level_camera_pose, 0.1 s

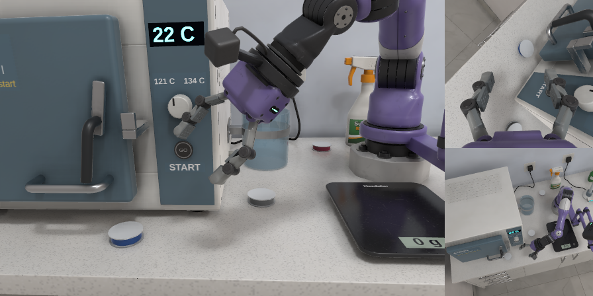R -30 122 383, -67 74 5, -55 -55 63, 66. Camera 259, -1 29 96, 100 3 0
R492531346433574505445445563066

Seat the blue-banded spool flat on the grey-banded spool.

R488535344435575510467460585066
